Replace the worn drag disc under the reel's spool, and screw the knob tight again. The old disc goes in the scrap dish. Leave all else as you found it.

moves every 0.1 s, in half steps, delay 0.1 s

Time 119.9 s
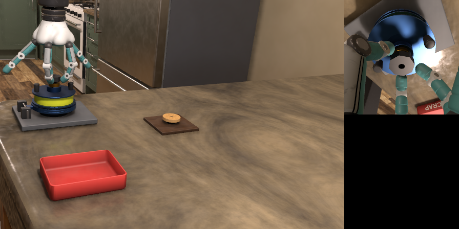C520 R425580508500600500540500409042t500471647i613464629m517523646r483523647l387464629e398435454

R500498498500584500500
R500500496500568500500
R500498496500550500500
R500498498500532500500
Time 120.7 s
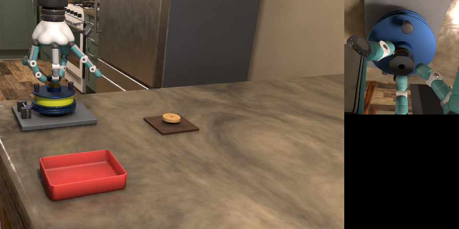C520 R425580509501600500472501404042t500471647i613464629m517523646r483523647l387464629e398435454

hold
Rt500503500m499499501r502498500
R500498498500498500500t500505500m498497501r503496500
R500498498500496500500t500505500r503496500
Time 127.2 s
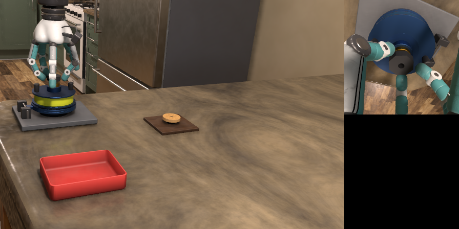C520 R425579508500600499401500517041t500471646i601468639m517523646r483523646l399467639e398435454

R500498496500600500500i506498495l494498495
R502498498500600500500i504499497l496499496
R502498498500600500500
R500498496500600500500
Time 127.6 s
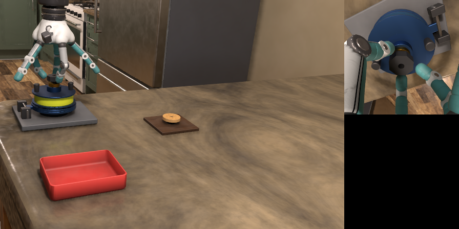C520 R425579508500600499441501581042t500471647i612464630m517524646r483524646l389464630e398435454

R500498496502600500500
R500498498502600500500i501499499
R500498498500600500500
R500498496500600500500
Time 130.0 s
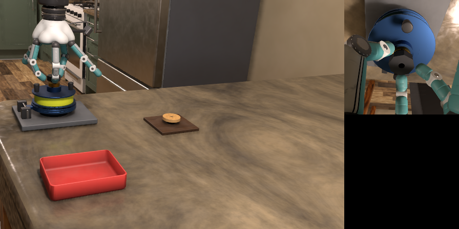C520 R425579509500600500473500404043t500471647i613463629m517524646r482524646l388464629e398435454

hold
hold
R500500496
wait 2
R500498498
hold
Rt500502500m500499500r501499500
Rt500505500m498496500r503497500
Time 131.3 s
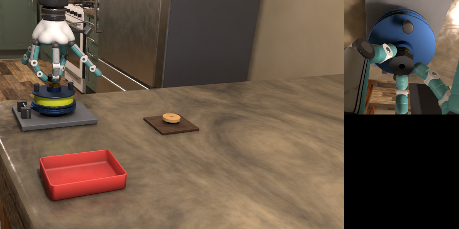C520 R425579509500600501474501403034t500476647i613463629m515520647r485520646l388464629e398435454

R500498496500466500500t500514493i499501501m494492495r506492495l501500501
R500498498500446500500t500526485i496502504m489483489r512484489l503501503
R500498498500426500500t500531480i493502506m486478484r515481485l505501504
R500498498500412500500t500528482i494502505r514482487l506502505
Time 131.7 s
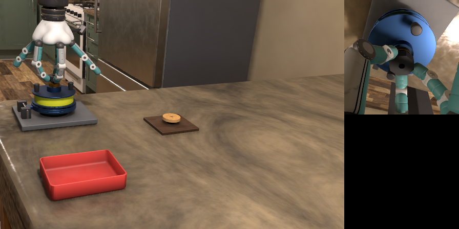C520 R425579509500600500507500400028t500478646i611464631m512520646r487517646l389464631e398435454

R502496496500404500500i494502505m488478485l506502505
R502496496502400500500t500526483i494502505m488478486r513482487l506502505
R500496498502400500500i494502505m489478486l506502504
R500496498500400500500i495502504r513483488l506502504
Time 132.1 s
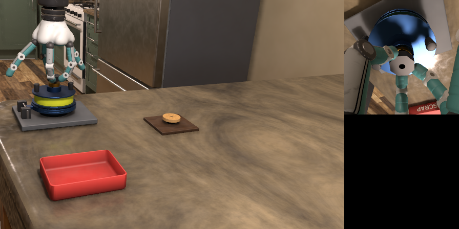C520 R425579508500600501572501431028t500479646i603466637m512520646r487517645l396466636e398435454

R502496498500400500500l506502504
R500496498500400500500l506502504
R500496498500400500500m490478486l506502504
R500496498500400500500t500526484l506502504
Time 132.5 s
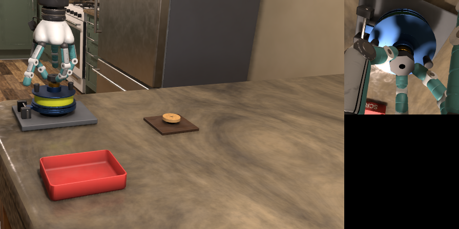C520 R425579508500600500600500501028t500479646i599468640m512520646r488518645l403469641e398435454

R500496498500400500500m490477486l506502503
R500496498500398500500
R500496498500398500500
R500496498500400500500
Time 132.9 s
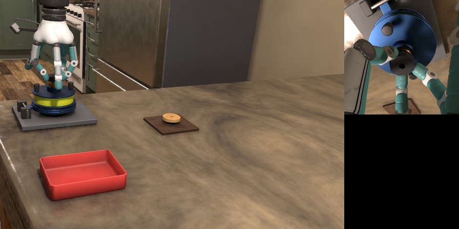C520 R425579508500600500571501571028t500478646i599468640m513519646r488518645l410471644e398435454

R498496498500400500500
R498496498500400502500
R498496498500400502500
R498496498500400500500t500525484m490477486r512483489l501500501
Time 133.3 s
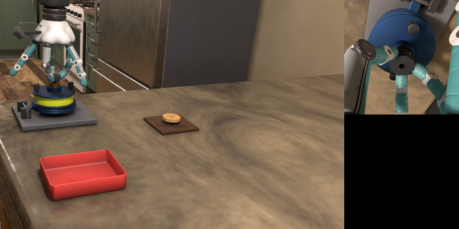C520 R425579509499600499501501600028t500478646i599468640m513519646r488517645l410471645e398435454

R498496496502400500500
R498496496500400500500
R498496496500400500500
R498496496500400500500
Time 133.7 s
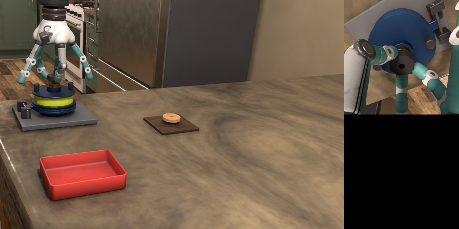C520 R425579509500600499431501573028t500478646i599468640m513519646r488517645l411471645e398435454

R500496496500400500500
R500496496500400500500
R500496496500400500500m491477486r511484489
R500496494500398500500
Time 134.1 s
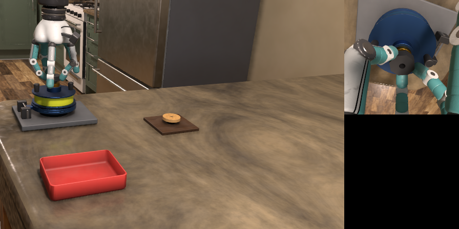C520 R425579509500600499400501504028t500478646i599468640m513519646r488517645l411471645e398435454

R500496494500400500500
R500496496500412500500
R500496496500426500500
R502496496500444500500
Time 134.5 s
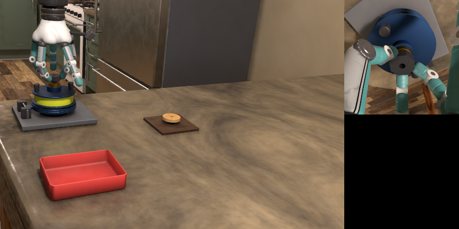C520 R425579509501600500421500438028t500478646i599468640m514519646r488518645l411471645e398435454

R502496496500462500500
R502496496500482500500
hold
R502496496500500500500
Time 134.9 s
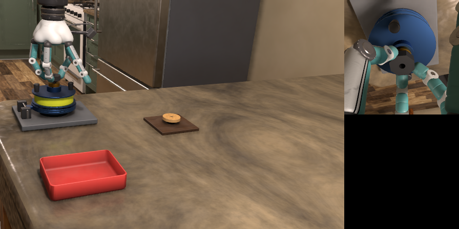C520 R425579509501600500439500421028t500478646i599468640m514519646r488518645l411471645e398435454

hold
Rt500519489m491483490r508488492
Rt500507497m498494497r503496498
Rt500499500m501500500r500501500
R502498496500504500500m501500500
R502498496500508500500m501500500r500500499
R500498496500520500500t500500499r500500499
R500498496500534500500t500498499m502502499r499502499
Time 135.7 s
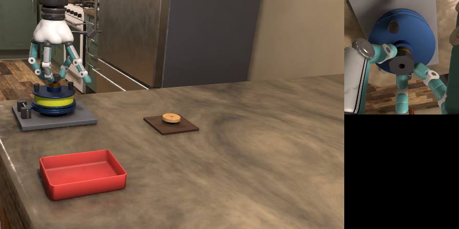C520 R425579509501600500437500422033t500476647i599468640m514521647r487520646l411471645e398434454

R500498496500554500500t500496499m503503499r498503499
R500498498502574500500m502503500r497503500
R500498498502588500500t500498500m501501500r498501500
R500498496500596500500i505498496m500500501r499501501l491497495
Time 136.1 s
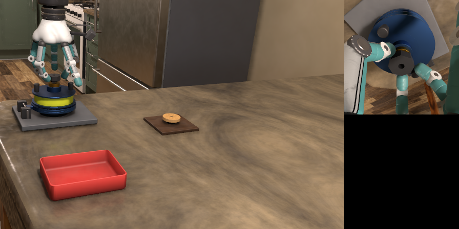C520 R425579509501600500411500454039t500472646i599468640m517523646r485522645l411471645e398434454

R500498496500600500500t500499501i509497493m500500501r499501501l487496492
R500498498500600500500i507498494m500501501l482494488
R500498498500600500500i505498496l486496490
R500498498500600500500i506498495l489497492
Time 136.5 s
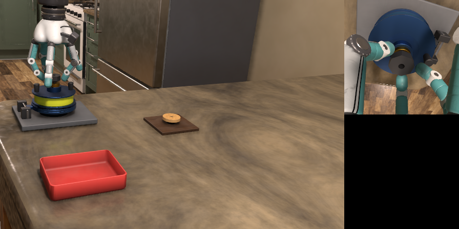C520 R425579508500600500404501527041t500471646i605466636m517523647r484523646l399467639e398434454

R500498498500600500500i506498494l493498495
R500498496500600500500
R500498496500600500500i503499497
R500498496500602500500l499499498
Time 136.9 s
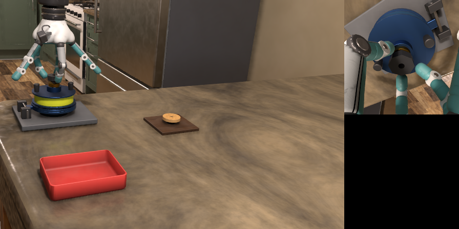C520 R425579509500600499450501586042t500471647i609465633m517524647r483523646l388464630e398435454

R500498498500602500500l498499498
R500498498502600500500l497499497
R500498498502600500500i504499496
R500498496500600500500l498500498
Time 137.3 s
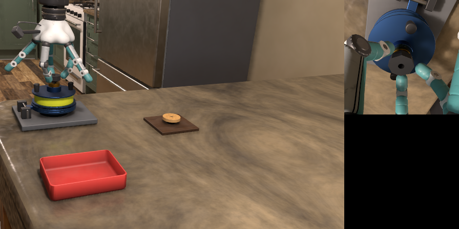C520 R425579509500600500525500597042t500471647i610464632m517524647r483523646l389464631e398435454

R502498496500600500500i503499497
R500498496500600500500
R500498496500600500500l497499497
R500498498502600500500
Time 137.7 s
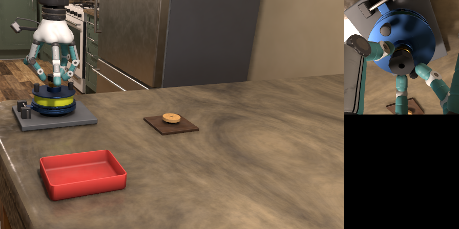C520 R425579508500600500585501552042t500471647i611464631m517524647r483523646l389464631e398435454

R500498498502600500500
R500498496500600500500l498499498
R500498496500600500500
R500498498500600500500
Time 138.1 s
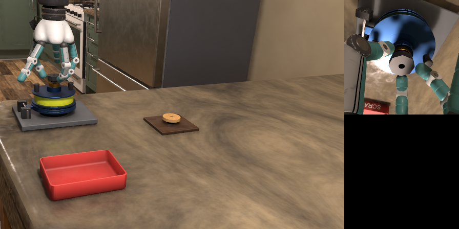C520 R425579508500600500597500478042t500471647i611464631m517524647r483523646l388464630e398434454

R500498498500600500500
R500498496500600500500
R500498496502600500500
R500498496502598500500
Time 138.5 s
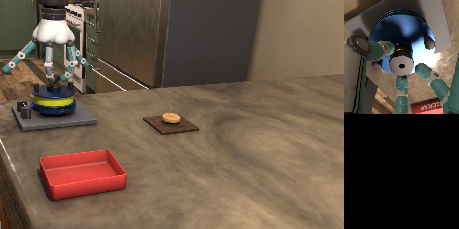C520 R425579509500600500546500411042t500471647i611464631m517524647r483523646l387463629e398434454

R500498496500588500500
R500498498500576500500
R500498498500556500500
R500498498500536500500
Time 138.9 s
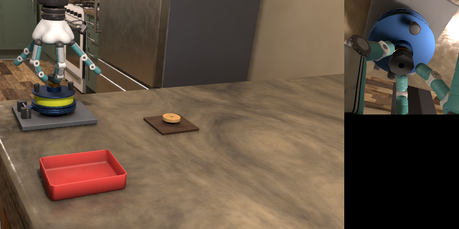C520 R425579508500600501489501401042t500471647i611464631m517524647r483523646l387463629e398434454

R500498498500518500500
hold
hold
Rt500502500i502499498m499498500r500499501
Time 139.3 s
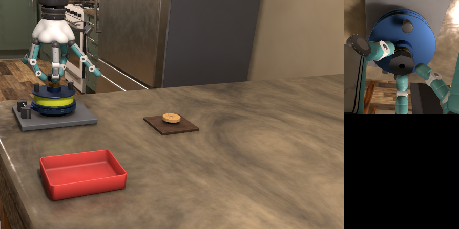C520 R425579509500600500473500404042t500471647i611464631m517524647r483523646l387463629e398434454

Rt500505500m497495500r502497501
R500498496500498500500t500505500r502496500
R500498496500494500500t500505500i501500499m497495500r503495500
R500498496500482500500t500503499m498497499r502497499l501500500
R500498496500466500500t500514493i498501502m492489494r508490494l503501502
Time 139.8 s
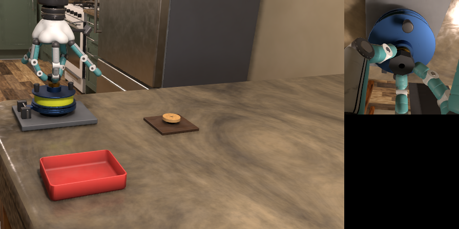C520 R425579509500600500475500403033t500476647i613463629m514519647r485520647l387463629e398434454

R500500498500446500500t500524485i496501504m487482487r514482487l505502504
R500498498500426500500t500527483i493502506m485480485r515480486l506502505
R500496496502412500500t500525484i493502506l505502504
R500498496502404500500t500526483i493502505m485480485r515480486l503501502
